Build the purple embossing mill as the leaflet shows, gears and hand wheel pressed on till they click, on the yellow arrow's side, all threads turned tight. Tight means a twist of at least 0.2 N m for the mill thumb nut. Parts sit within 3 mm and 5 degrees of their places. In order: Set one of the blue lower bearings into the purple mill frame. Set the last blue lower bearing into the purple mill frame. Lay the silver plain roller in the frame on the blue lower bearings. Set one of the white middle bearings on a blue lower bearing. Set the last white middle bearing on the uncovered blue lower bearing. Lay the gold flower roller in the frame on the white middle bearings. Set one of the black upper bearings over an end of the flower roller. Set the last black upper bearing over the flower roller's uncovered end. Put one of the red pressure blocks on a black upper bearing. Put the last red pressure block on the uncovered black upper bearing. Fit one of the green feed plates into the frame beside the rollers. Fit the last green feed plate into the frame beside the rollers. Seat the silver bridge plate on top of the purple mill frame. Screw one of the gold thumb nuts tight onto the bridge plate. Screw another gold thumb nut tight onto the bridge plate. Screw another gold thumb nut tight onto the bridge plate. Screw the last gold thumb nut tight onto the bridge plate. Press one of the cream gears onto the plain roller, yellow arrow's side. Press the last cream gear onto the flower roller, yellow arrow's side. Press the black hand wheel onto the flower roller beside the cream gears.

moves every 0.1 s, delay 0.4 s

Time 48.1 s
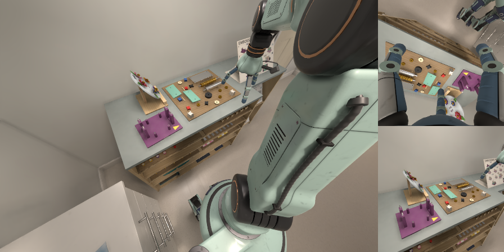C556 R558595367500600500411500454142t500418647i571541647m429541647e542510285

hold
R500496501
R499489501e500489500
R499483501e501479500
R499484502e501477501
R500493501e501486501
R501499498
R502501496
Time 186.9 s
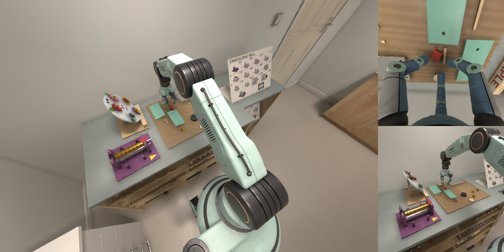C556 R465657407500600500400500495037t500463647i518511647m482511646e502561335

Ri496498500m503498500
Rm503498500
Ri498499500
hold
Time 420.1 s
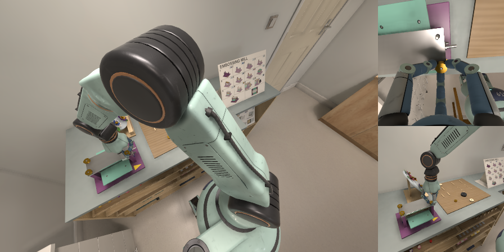C556 R424644310500600501600500492020t500482646i516509647m484508646e489527286

Rm497503500
R500500500500496500500
R500500500500477500500
R500500500500457500500
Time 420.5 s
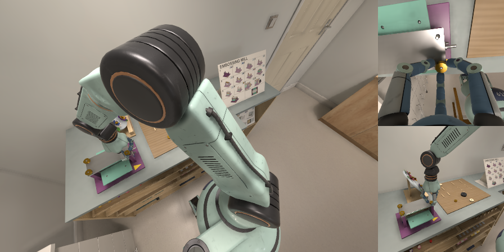C556 R424643310500600501600500492030t500476646i520511646m480510646e489527286

R500500500500448500500
R500500500500446500500
R500500500500446500500
R500500500500446500500
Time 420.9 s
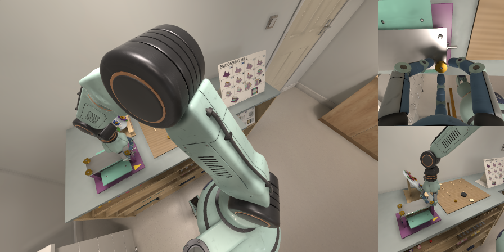C556 R424643310500600501600500508036t500474646i522513646m477513646e489527286

R500500500500446500500
R500500500500446500500
R500500500500445500500
R500500500500446500500
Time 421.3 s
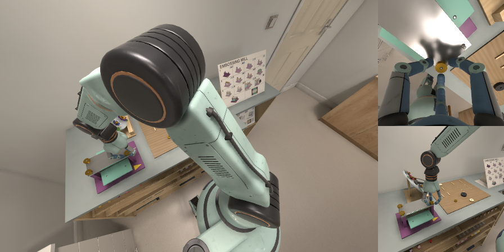C556 R424643310500600500564500577036t500474646i522513647m477513646e489527286

R500500500500446500500
R500500501500446500500
R500500501500446500500
R500500500500446500500
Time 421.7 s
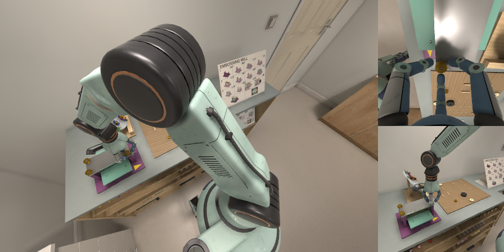C556 R424643310500600500486500599036t500474646i522513647m477513646e489527286

R500500499500446500500
R500500500500446500500
R500500500501446500500
R500500500501446500500
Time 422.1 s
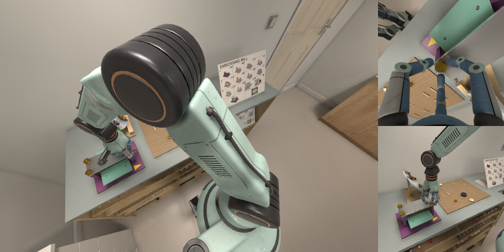C556 R424643310500600499417500556036t500474646i522513647m477513646e489527287

R500500500500447500500
R500500500500446500500
R500500500500445500500
R500500500500446500500
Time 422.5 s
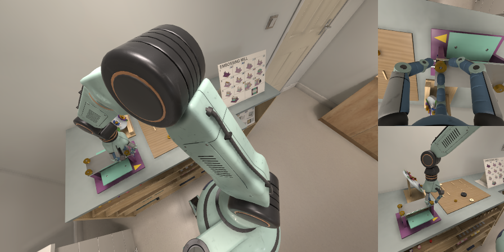C556 R424643310500600499403500477036t500474646i522513647m477513646e489527287

R500500500501447500500
R500500500501446500500
R500500500500445500500
R500500500500445500500
